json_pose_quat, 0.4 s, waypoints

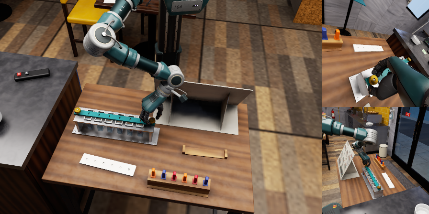R 435 -183 129, 1 0 -100, 33 -94 0, 31, tips 15 24 124, 24 70 125, 6 69 125, -10 40 66, -21 39 59. Base. Camera 1197 -329 1099, -64 15 -75, 19 98 4
{"arm": {"position": [0.435, -0.183, 0.129], "rotation": [0.001, -0.986, -0.166, -0.003], "gripper": 0.031, "thumb": [0.015, 0.024, 0.124], "index": [0.024, 0.070, 0.125], "middle": [0.006, 0.069, 0.125], "ring": [-0.010, 0.040, 0.066], "little": [-0.021, 0.039, 0.059]}, "base": [0.000, 0.000, 0.000]}

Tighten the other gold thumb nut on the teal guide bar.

{"arm": {"position": [0.435, -0.185, 0.128], "rotation": [0.000, -0.987, -0.163, -0.002], "gripper": 0.024, "thumb": [0.015, 0.028, 0.124], "index": [0.024, 0.067, 0.125], "middle": [0.006, 0.065, 0.125]}}
